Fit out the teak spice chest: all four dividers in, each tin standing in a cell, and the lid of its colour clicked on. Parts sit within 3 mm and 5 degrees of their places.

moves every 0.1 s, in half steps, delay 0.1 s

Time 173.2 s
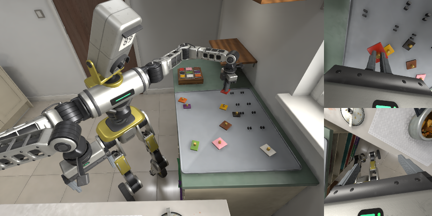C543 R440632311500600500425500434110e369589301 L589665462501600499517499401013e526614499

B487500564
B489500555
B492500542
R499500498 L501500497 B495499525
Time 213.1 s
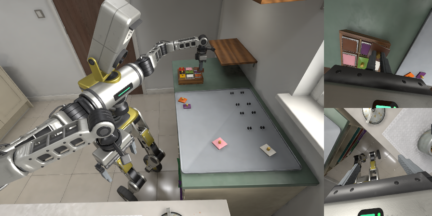C543 R457632320500600500442500418110e391589293 L563665530500600499502499400013e492618525

L492502580502486499500
L495506566500488500500
L496520554500492500500
L496532544502494499500
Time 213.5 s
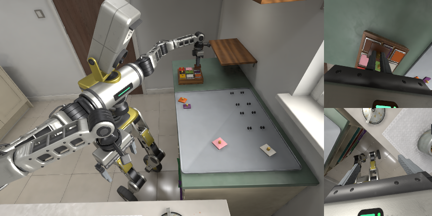C543 R457632320500600500442500418110e391589293 L561666545500600499511499401013e492618525

L498522525502496499500
hold
hold
hold
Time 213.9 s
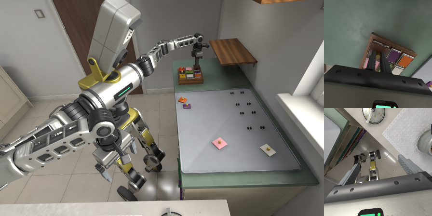C543 R457632320500600500442500419110e391589293 L560670551500600499514499401013e493618524

L499510498
L499518498501502502500
L499520498
L500516500
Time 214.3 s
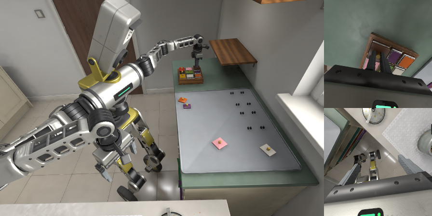C543 R457632320500600500442500418110e391589293 L560672551500600500514500401013e493618524

L500516500
L500520500
L500522500
L500526500
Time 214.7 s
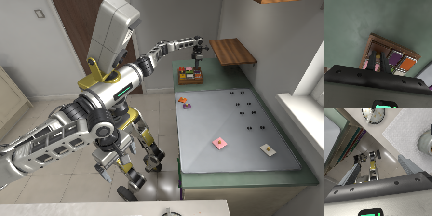C543 R457632319500600500442500418110e391589293 L560674551500600500514500401013e493618524

L498526501
hold
hold
L498514501
L498504501498500501515
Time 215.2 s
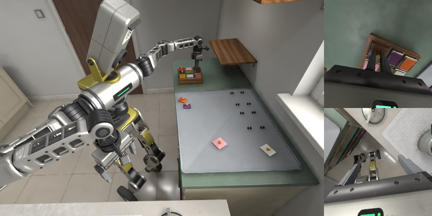C543 R457633319500600500442500418110e391589293 L560675551500600500514500401013e493618524

L498502501498500501509
L500502500
hold
L502496499500500500500
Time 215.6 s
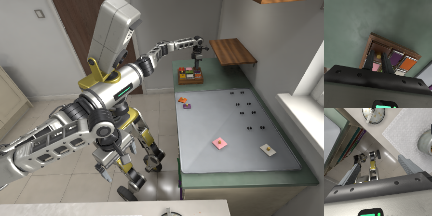C543 R457632320500600500442500419110e391589293 L560675551500600500514500401022e493618524

L501474497
L500450491
L500456456
L501478419500502500503e478512505
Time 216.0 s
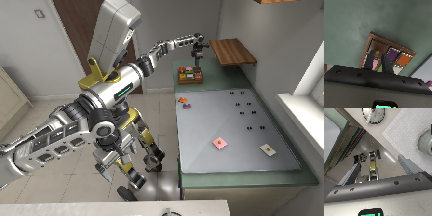C543 R457632320500600500442500419110e391589293 L560668549500600500514500401022e493617525

L502496387
L503504369500504500503
L499506362
L501506361498504501500
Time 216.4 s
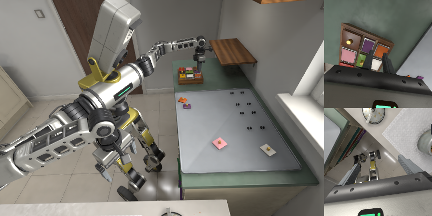C543 R457632320500600500442500418110e391589293 L560667525500600501511501401026e489619526

L501506361e527500492
L500506359498504501500e536500488
L502506359
L503506360498504501503
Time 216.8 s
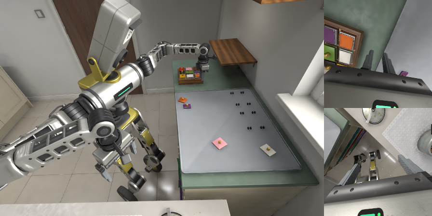C543 R457632320500600500442500418110e391589293 L561668495500600501509501400026e493619524

L501506361498504501500
L500504359
L502504359498504501500
L503506360
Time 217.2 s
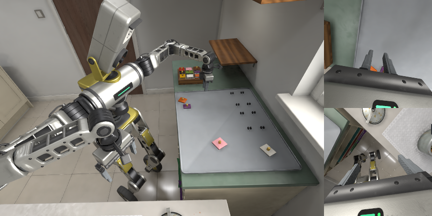C543 R457632320500600500442500419110e391588293 L561669466500600501507501400029e508614518

L502506363498504501500
L501506361
L501504361499504498500
L502504363499504498500e569476394
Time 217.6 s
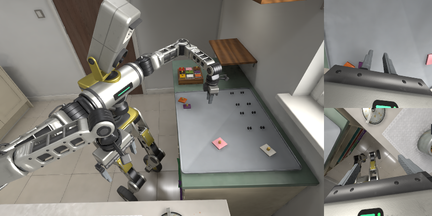C543 R457632320500600500442500418110e391588293 L562670436499600501504501400029e526608502

L502504363497504499500e560478385
L502502363
L502504363498504501500
L502506363
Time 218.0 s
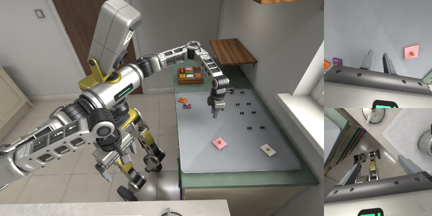C543 R457632320500600500442500418110e391589294 L562671407500600500501500400029e540604478

L501510366500504500500
L501516377499504498500
L502528411
L503538448
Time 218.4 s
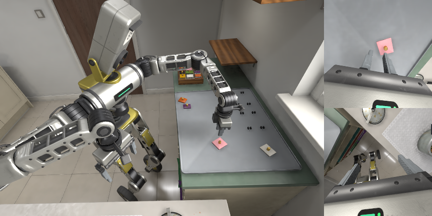C543 R457632320500600500442500418110e391589294 L562674380499600501499501400029e544606451

L504528479
hold
hold
hold
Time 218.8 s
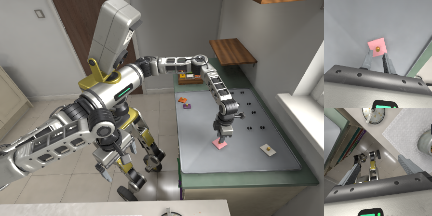C543 R457632320500600500442500418110e391589294 L562678375500600500499500400029e543609443

hold
L503518503e500502500
L506536504e500512496
L503544503e499516494
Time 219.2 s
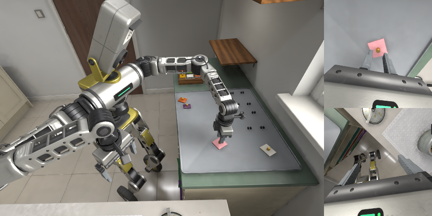C543 R457632320500600500442500418110e391589293 L563679375500600500499500400029e544609443

L500536500
L500518500
L500506500
L500502500
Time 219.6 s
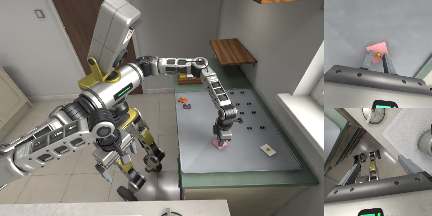C543 R457632320500600500442500419110e391589293 L563687376500600500499500400029e543612442

L500500500500500500471
hold
hold
hold
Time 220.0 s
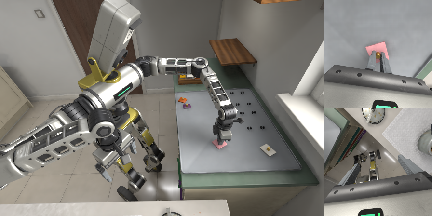C543 R457632320500600500442500418110e391589293 L563687376500600500499500400013e543612442

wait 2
L500470500
L500436500
L500400504
L497384517500502500500
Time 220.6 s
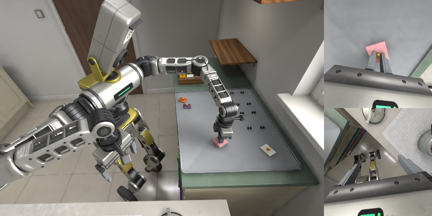C543 R457632320500600500442500418110e391589293 L563680376500600500499500400013e544609444

L495400557500506500500e500448564
L490434599501510502500
L488470628501512502500
L487492636501512502500
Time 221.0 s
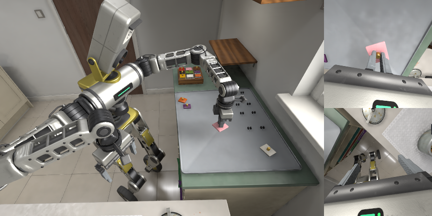C543 R457632319500600500442500418110e391589293 L562660387501600500495500400013e543600457

L486502638503512501500
L486502640503512501500
L486502640501512502500
L486502640501514502500
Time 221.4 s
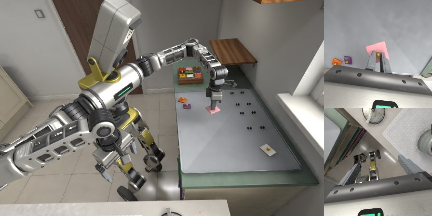C543 R457632320500600500442500418110e391589293 L559659412500600500487500401013e537602485

L486502640503514501500
L486502640502512499500
L486502640500512500500
L486500640501514502500e400546571
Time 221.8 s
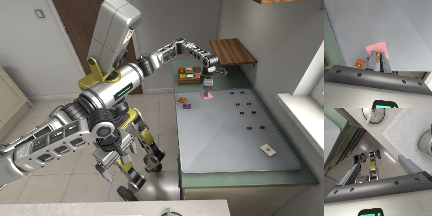C543 R457632320500600500442500418110e391589293 L556659442500600500478500403013e520609509

L486500640503514501500e404548559
L486502638503512501500
L485504641503512501500
L487504642500512500500e411502531
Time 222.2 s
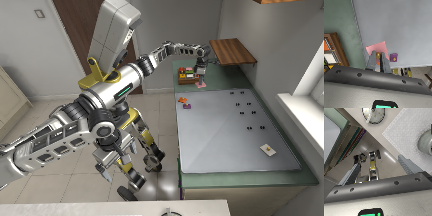C543 R457632320500600500442500418110e391589293 L553659475500600499467499405013e499618522

L487502642500514500500e419478525
L487498642503514501500e429472519
L486498640504512498500
L487500642502512499500
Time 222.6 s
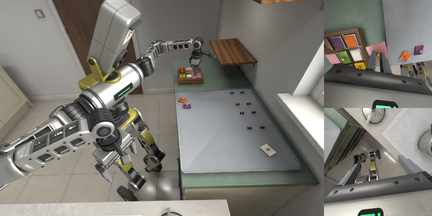C543 R457632320500600500442500418110e391589293 L550659505499600499458499409013e482617527

L487502642502512499500
L488504639502512499500
L487518631503512501500
L487534618503512501500e506502499
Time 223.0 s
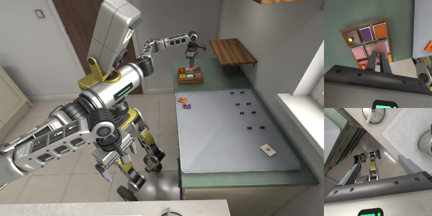C543 R457632320500600500442500418110e391588293 L547659534500600499451499413013e476615528

L492548580e508512499
L498552538502504499500
L501536513
hold
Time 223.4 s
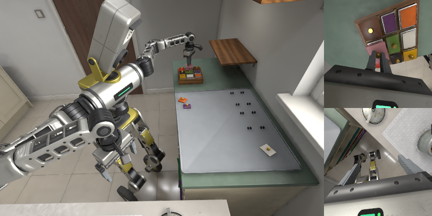C543 R457632320500600500442500418110e391589293 L545668551500600499446499416013e477617528

hold
hold
L502510499500498500500
L499518498
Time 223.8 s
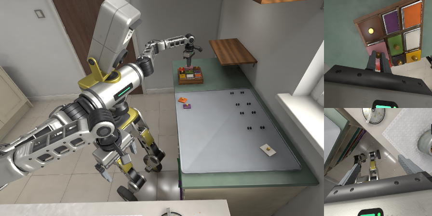C543 R457632320500600500442500418110e391589293 L545670552500600500445500416013e477617528

L499518498
L500516500
L500518500502500499500
L500520500
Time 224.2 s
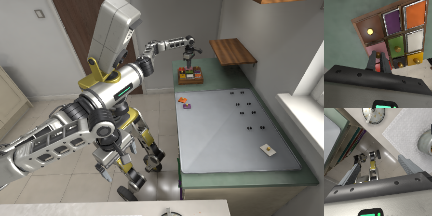C543 R457632320500600500442500418110e391589293 L545674552500600500446500416013e477618528

L500522500500500500500
L500526500
L500526500
hold
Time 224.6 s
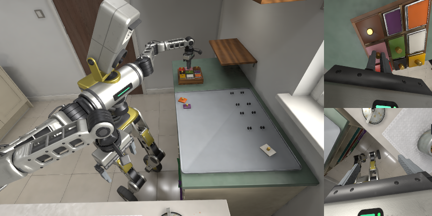C543 R457633319500600500442500418110e391589293 L544675552501600501446501416013e476618528

hold
L500512500
L500502500498500501515
L500500500498500501509
hold
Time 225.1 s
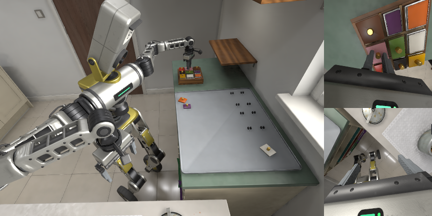C543 R457632320500600500442500419110e391589293 L545675552500600500446500416028e476618528

hold
L500496500
L502474499
L503452492
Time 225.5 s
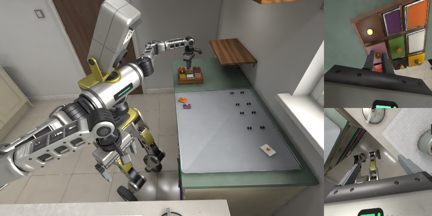C543 R457632320500600500442500419110e391589293 L545674552500600500446500416022e476618528

L515458465502498499500
L529480432500494500505e513502499
L541498402500492500500e525504497
L549506386500492500506e535502495
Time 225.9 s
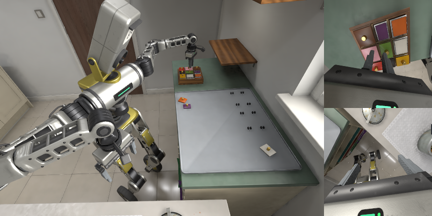C543 R457632320500600500442500418110e391589293 L549667542501600500449500414027e477616528

L549510381500492500500e545498493
L547508386498490501500e552498490
L537508411498492501500e543502489
L527504438500496500500
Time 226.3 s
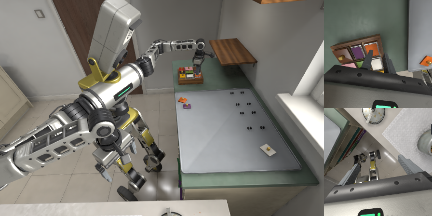C543 R457632320500600500442500418110e391589293 L558668520500600501454501411029e486616526

L514502467500498500500
hold
hold
hold
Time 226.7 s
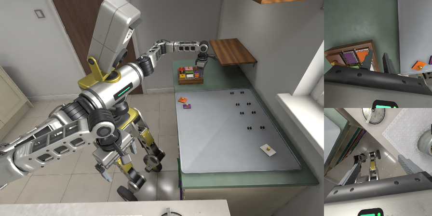C543 R457632320500600500442500418110e391588293 L562669511500600501456501410029e491616525

hold
L500500500 B500500499
B501500493
B502500481
L501500497 B504500467
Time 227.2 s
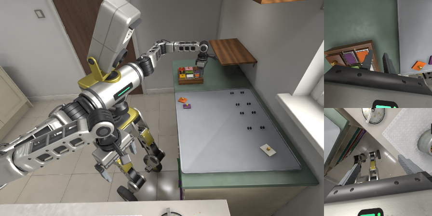C543 R457632320500600500442500419110e390588294 L562669511500600501455500411029e492616525

R499500498 B505500455
L501500497 B506500444
R497500499 B507499436
B508499429
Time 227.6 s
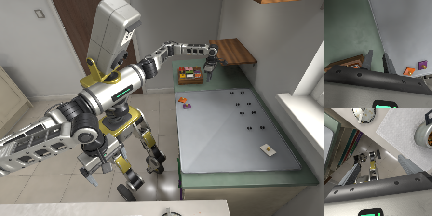C543 R446632315500600500432500427110e377588298 L575669491500600500444500417029e507616514

L501500497 B509499425
B509500424
B508500425
B508500429
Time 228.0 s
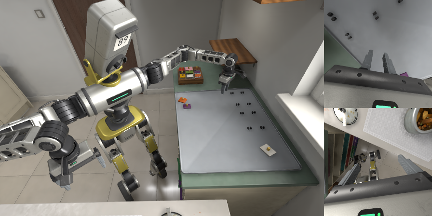C543 R426632311500600500417500444110e355589310 L591669454500600501427500431029e529616492

B507499435
B506499444
L499500503 B505500455
R501500502 B504500467
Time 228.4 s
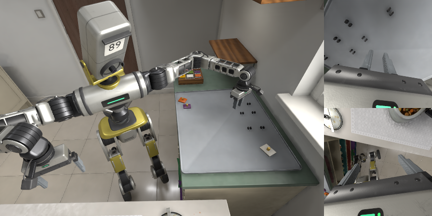C543 R410632311500600500409500459110e338589324 L597669423500600501416500445029e545616469

R503500501 B502500480
R502500499 L501500502
L500500504
L502500504
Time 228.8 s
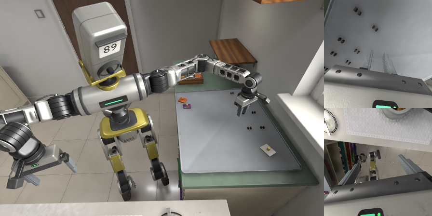C543 R402632312500600500406500467110e333589329 L598669408500600501412501453029e549616460

hold
hold
hold
L511502475500498500500
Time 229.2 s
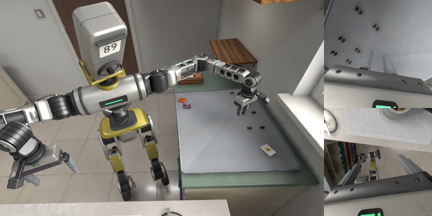C543 R402632312500600500406500467110e333588329 L598669409500600501412500453029e548616461

L524504445
L536506414500496500500
L543508395500494500500
L548506384500492500500
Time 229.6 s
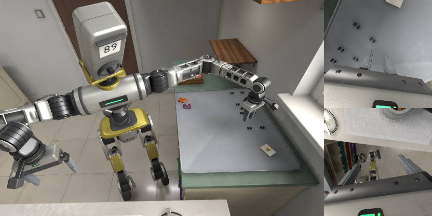C543 R402632312500600500406500467110e333588329 L604670395500600500413500450029e555614452

L547506386500492500500
L541506400499494498500
L533506422499496498500
L527508438499496498500
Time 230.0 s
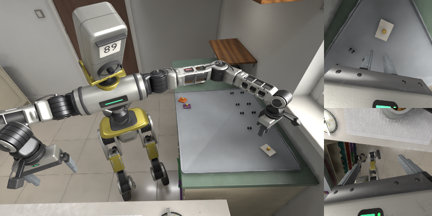C543 R402632312500600500406500467110e333588329 L613671373500600501416500446029e563610427

L524514445
L519528459500498500500e500502436
L512538473
L507528486
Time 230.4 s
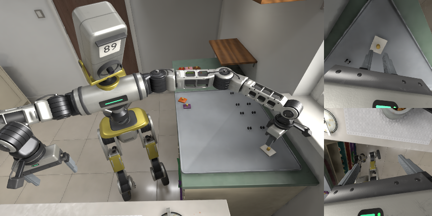C543 R402632312500600500406500467110e333588329 L618676363499600501417500444029e564611411

hold
hold
hold
hold
